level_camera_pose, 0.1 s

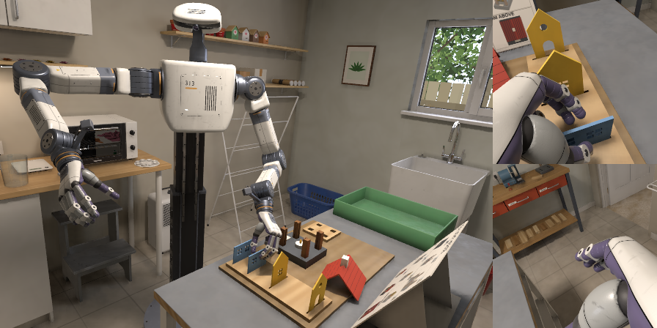R -320 345 727, 76 64 -3, -4 0 -100, 96, tips 15 -12 123, 21 106 124, 4 106 125, -13 107 122, -28 104 102. L 84 591 955, -35 86 -36, -71 0 71, 28, tips 15 -25 124, 24 -68 126, 6 -69 125, -10 -40 65, -21 -39 59. Base. Camera 1515, 2 29 96, 100 -7 0
R420586432576564497496500400096t500500500i500500500m500500500r500500500l500500500 L521648489465586464429500571028t500500500i500500500m500500500r500500500l500500500 B500500500

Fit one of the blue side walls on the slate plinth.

L521648489465587464429500571019t500496500i500506500m500505500r500501500l500500501
